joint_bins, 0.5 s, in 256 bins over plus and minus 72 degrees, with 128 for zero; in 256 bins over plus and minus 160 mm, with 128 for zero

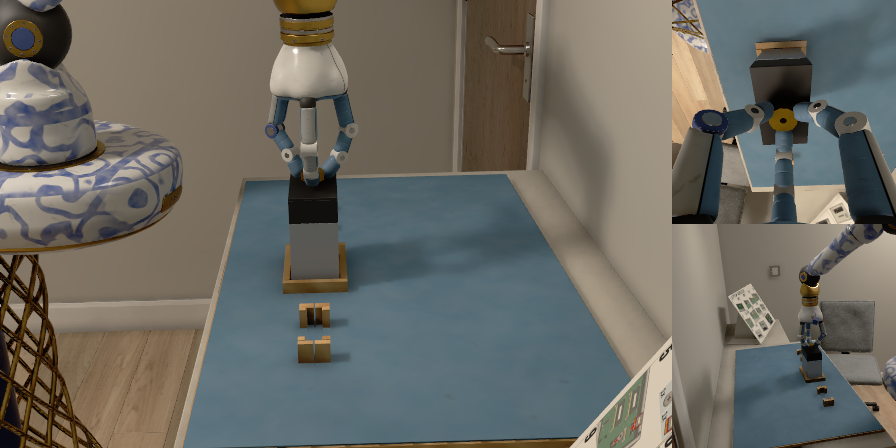R joints -28 29 -50 110 28 54 -20, 476 -81 146, 0 1 -100, 96 -27 0, 21, tips 0 -19 146, 15 10 146, -16 9 146. Torso joints 570. Camera 777 -1006 471, -26 89 -38, 96 28 -2

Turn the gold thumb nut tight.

112 141 103 129 148 136 221 12 128 128 128 128 128 128 128 128 128 128
